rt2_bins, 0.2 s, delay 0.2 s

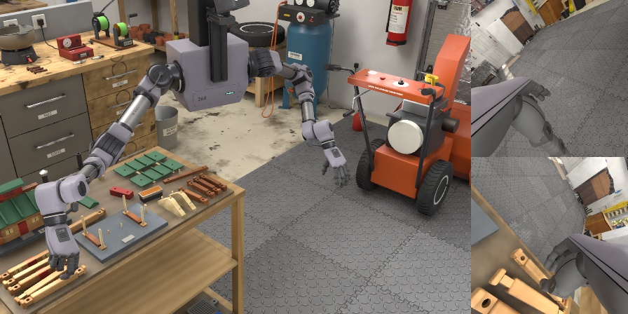R 547 -714 802, 1 -36 -93, 93 35 -12, 21, tips 15 29 124, 22 65 125, 5 65 126, -11 40 66, -27 38 59. L 303 443 644, 0 0 -100, -100 0 0, 96, tips 15 12 123, 26 -105 124, 5 -106 125, -16 -106 122, -40 -102 103. Base. Camera 1690 -729 1755, -78 39 -49, 45 89 -1

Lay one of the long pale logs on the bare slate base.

0 128 128 122 128 128 126 197 128 128 128 128 128 128 128 128 128 128 128 128 128 128 128 128 128 128 128 128 128 0 128 128 128 128 128 128 128 128 128 128 128 128 128 128 128 128 128 128
